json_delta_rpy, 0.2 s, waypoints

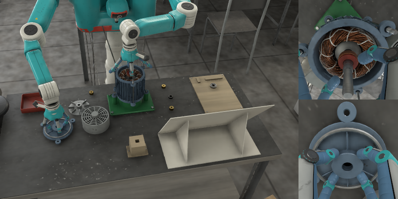R 585 -335 28, 0 0 -100, -26 96 0, 44, tips 0 -29 123, 27 0 123, 0 29 123, -31 0 123. L 461 17 208, 0 0 -100, 100 1 0, 42, tips 0 28 111, 96 0 109, 0 -28 111, -90 0 114. Base. Camera 1606 -150 1118, -71 16 -69, 19 98 4

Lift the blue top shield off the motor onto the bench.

{"right": {"position": {"x": 0.1, "y": -0.6, "z": 0.4}, "grip": 0.23, "thumb": {"thumb_x": 0.0, "thumb_y": 7.0, "thumb_z": -2.0}, "index": {"index_x": -10.0, "index_y": 0.0, "index_z": -3.0}, "middle": {"middle_x": -2.0, "middle_y": -11.0, "middle_z": -3.0}, "ring": {"ring_x": 11.0, "ring_y": 0.0, "ring_z": -3.0}}, "left": {"position": {"x": 0.2, "y": -0.6, "z": -11.5}, "rotation": {"roll": -0.1, "pitch": -0.1, "yaw": 0.0}, "index": {"index_x": 0.1, "index_y": 0.0, "index_z": 0.0}, "middle": {"middle_x": 0.0, "middle_y": -0.2, "middle_z": 0.0}, "ring": {"ring_x": -4.3, "ring_y": 0.0, "ring_z": -3.8}}}
